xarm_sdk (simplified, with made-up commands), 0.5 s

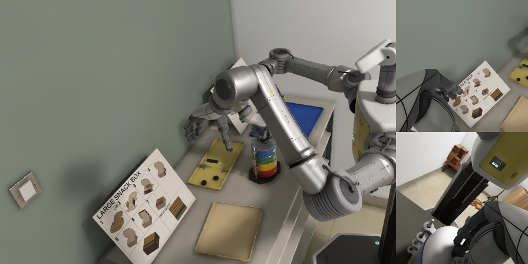R 487 -172 998, 0 0 -100, -95 32 0, 18, tips 15 32 134, 25 67 136, 6 67 135, -11 46 60. L 603 351 1392, 0 -1 -100, -87 50 0, 104, tips 9 10 133, 25 -112 135, 7 -113 135, -11 -113 131. Base. Camera 428 1164 1995, 21 -80 -56, -98 -15 -15
right.set_servo_cartesian([487.3, -172.2, 998.1, 179.9, -0.1, -108.9])
right.set_gripper_position(152)
right.move_thumb(15.5, 31.9, 134.1)
right.move_index(25.2, 66.6, 135.9)
right.move_middle(6.1, 66.6, 135.2)
right.move_ring(-10.8, 46.3, 60.0)
left.set_servo_cartesian([603.0, 350.6, 1391.7, -179.8, -0.3, -119.8])
left.set_gripper_position(850)
left.move_thumb(8.8, 9.9, 133.1)
left.move_index(24.9, -112.4, 134.9)
left.move_middle(6.5, -112.6, 135.3)
left.move_ring(-11.3, -113.2, 131.3)
base.move(0.0, 0.0, 0.0)

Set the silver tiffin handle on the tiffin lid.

right.set_servo_cartesian([487.2, -172.1, 1013.1, 179.9, -0.2, -108.9])
right.set_gripper_position(335)
right.move_thumb(13.3, 20.6, 133.9)
right.move_index(25.2, 80.4, 135.7)
right.move_middle(6.1, 79.8, 135.3)
right.move_ring(-10.9, 45.3, 66.1)
left.set_servo_cartesian([603.1, 350.4, 1391.8, -179.7, -0.3, -119.8])
